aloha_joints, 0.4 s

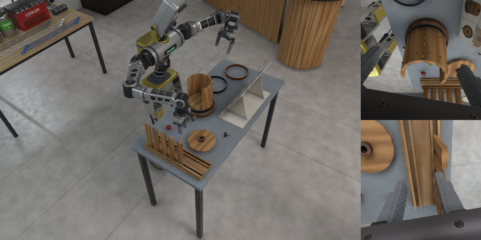R joints 108 55 -107 77 -83 91 11, 506 -381 275, 0 -5 -100, 17 -98 5, 40. L joints 94 71 -64 112 -58 106 124, 336 263 382, -10 -33 -94, 95 -31 0, 110. Torso joints 475. Base. Camera 1235 -1187 1499, -46 51 -73, 77 63 -6
[1.632, 1.235, -1.110, 1.961, -1.014, 1.858, 2.164, 1.00, 1.877, 0.959, -1.861, 1.349, -1.442, 1.590, 0.192, 0.37, 0.475, 0.000, 0.000, 0.000]

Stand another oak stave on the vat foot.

[1.632, 1.236, -1.110, 1.962, -1.013, 1.858, 2.164, 1.00, 1.801, 0.953, -1.874, 1.196, -1.471, 1.528, 0.171, 0.37, 0.475, 0.000, 0.000, 0.000]
